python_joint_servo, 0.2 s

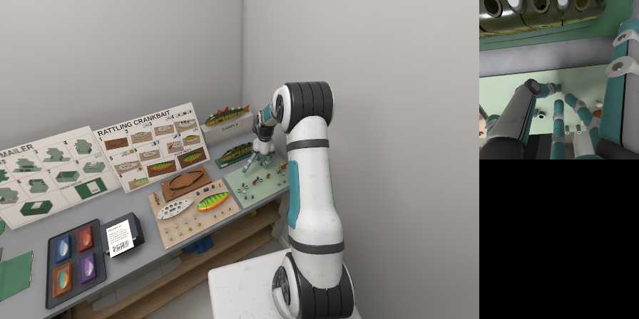R joints 10 45 92 0 43 125, 634 -103 42, 0 0 -100, -71 -71 0, 20, tips 0 -18 147, 113 -37 129, 11 14 147, -11 14 147, -113 -37 129. Torso joints 699. Base. Camera 19 167 814, 63 -16 -76, -25 -97 0
arm.servo_j([0.177, 0.777, 1.608, -0.003, 0.755, 2.179])
arm.gripper.move(0.020)
arm.move_thumb(0.000, -0.018, 0.147)
arm.move_index(0.113, -0.037, 0.129)
arm.move_middle(0.011, 0.014, 0.147)
arm.move_ring(-0.011, 0.014, 0.147)
arm.move_little(-0.113, -0.037, 0.129)
torso.move(0.699)
base.move(0.000, 0.000, 0.000)

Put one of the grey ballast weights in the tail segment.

arm.servo_j([0.176, 0.800, 1.600, -0.003, 0.740, 2.180])
arm.move_little(-0.112, -0.037, 0.130)
